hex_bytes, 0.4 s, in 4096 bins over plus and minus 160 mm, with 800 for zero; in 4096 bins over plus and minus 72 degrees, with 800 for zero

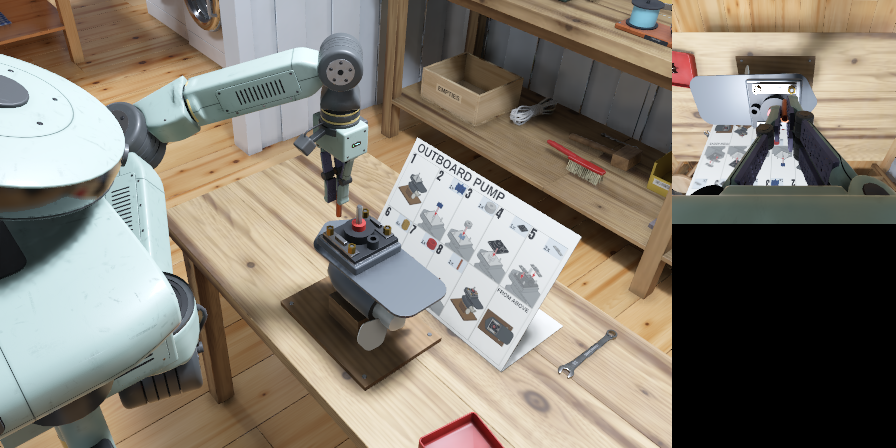R 9 676 919, 0 100 1, -61 -1 79, 6. Base. Camera 1008, 0 63 78, 100 0 0

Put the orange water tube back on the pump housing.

69C57A8AB800800800FFF800800800
